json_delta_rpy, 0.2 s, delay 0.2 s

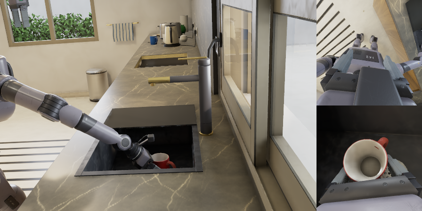R 486 -685 764, 63 -30 -71, -44 -90 -1, 94. L 279 -16 1362, 0 0 -100, 0 -100 0, 94. Camera -317 -1657 1449, 61 73 -31, 75 -66 -7

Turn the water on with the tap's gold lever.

{"right": {"position": {"x": -2.7, "y": 1.8, "z": 27.6}, "rotation": {"roll": -0.5, "pitch": -1.0, "yaw": 0.5}}}
